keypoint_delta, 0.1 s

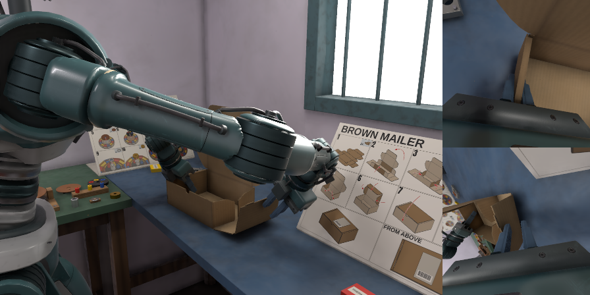R 118 374 834, -40 77 49, 48 63 -60, 22. L -105 422 1103, 40 85 33, 63 1 -78, 9. Base. Camera 451, 0 25 97, 100 2 0

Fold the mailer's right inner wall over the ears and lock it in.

R484493518494485514504504501 L499505500500497506506497499 B500500500
